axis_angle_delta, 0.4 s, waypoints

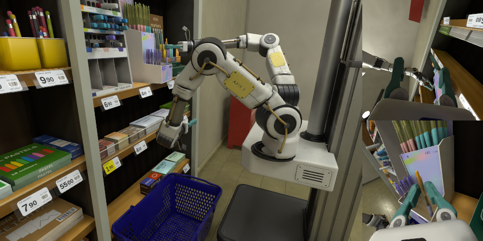R 602 -120 943, 67 74 -1, 74 -67 0, 8. L 426 51 642, 14 -99 1, 99 14 1, 72. Camera 36 856 942, 43 -85 -32, -89 -45 0

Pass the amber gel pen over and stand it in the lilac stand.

right position: 0.0 0.0 -3.9; rotation: -0.69 0.72 0.10 0.1; gripper: 0.0
left position: 0.0 0.0 0.0; rotation: -0.48 -0.45 0.75 0.1
